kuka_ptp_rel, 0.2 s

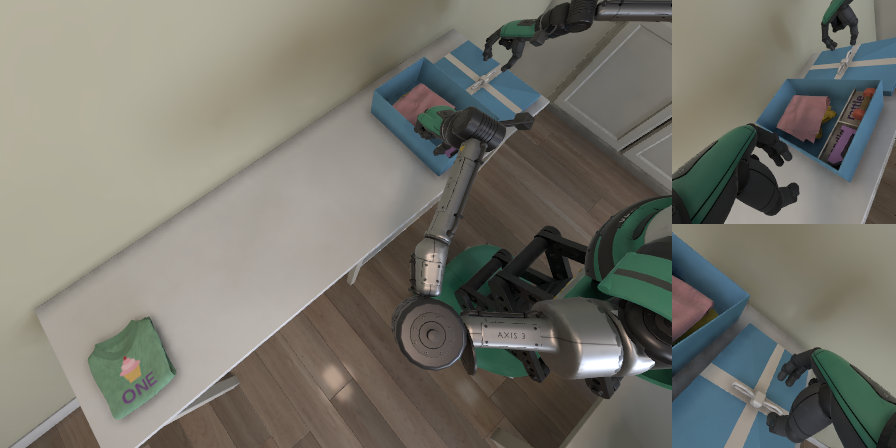R joints 115 62 -111 100 68 -53 48, 603 -282 95, 0 0 -100, 100 0 0, 44, tips 15 18 124, 24 76 125, 6 76 125, -10 40 66, -22 39 59. L joints 90 55 -72 119 69 -69 35, 507 102 154, 1 -2 -100, -87 50 -2, 30, tips 15 -24 124, 24 -69 126, 6 -69 125, -10 -40 66, -21 -39 60. Torso joints 198. Base. Camera 331 553 759, 26 -22 -94, -64 -77 1

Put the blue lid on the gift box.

R: PTP_REL {A1 -0.90, A2 -0.93, A3 -0.15, A4 -0.16, A5 -1.13, A6 0.52, A7 1.45}
R: GRIP(43.2)
L: PTP_REL {A1 -2.50, A2 7.07, A3 0.90, A4 0.96, A5 4.61, A6 7.66, A7 -10.60}
L: GRIP(30.0)
